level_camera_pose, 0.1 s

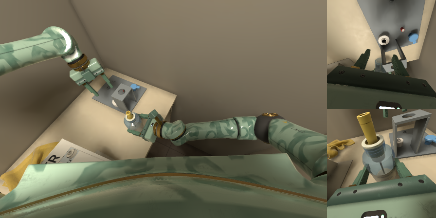R -129 524 206, -87 37 32, 35 0 94, 68. L -269 453 341, 27 95 -17, 83 -15 54, 62. Base. Camera 587, 0 88 47, 100 0 0
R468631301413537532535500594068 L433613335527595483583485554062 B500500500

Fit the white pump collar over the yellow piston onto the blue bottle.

R468631302413537532535500594062 L436620337528594479571495570062
